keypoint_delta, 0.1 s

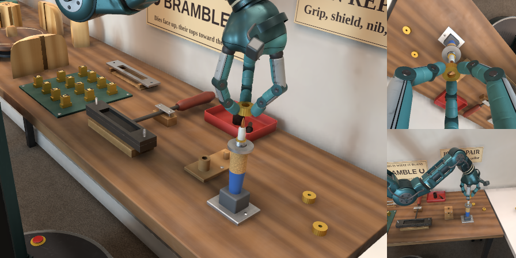R 97 297 636, -1 100 1, -80 -1 60, 22, tips 0 -19 152, 16 9 152, -18 10 152. Base. Camera 507, 2 48 88, 100 -5 0

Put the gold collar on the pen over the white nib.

R499516500489500508512501491t500511495i484491491m515491492 B500500500
